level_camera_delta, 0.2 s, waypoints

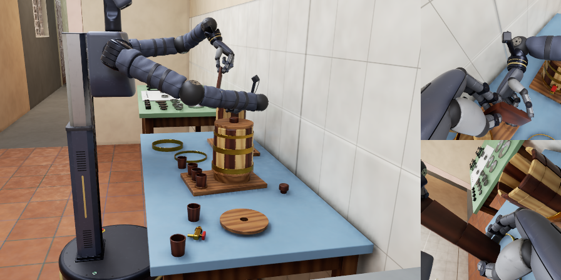R 39 283 1663, -97 0 22, 21 30 93, 33, tips 14 23 124, 23 70 125, 6 71 125, -10 43 56, -22 42 51. L 55 154 1703, -19 94 -27, -96 -12 24, 5, tips 15 -35 125, 25 -54 126, 6 -54 125, -10 -40 61, -21 -40 55. Base. Camera 559, 0 27 96, 100 -2 0

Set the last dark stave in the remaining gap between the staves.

R500500500500500500501t500498500i500502500m500502500r500500501l500500500 L500500500500500500495t503476491i497513495m500509495r500500497l500500498 B500500500
